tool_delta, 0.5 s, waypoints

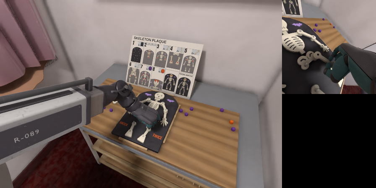R 3 571 441, 0 100 2, 98 1 -22, 0, tips 18 37 103, 19 59 104, 7 33 74, -8 29 68, -17 31 60. Base. Camera 1382, -4 66 75, 100 6 0

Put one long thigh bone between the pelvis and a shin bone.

R500500508500500500501t500503499i501497498m500500500r500500498l501500501 B500500500
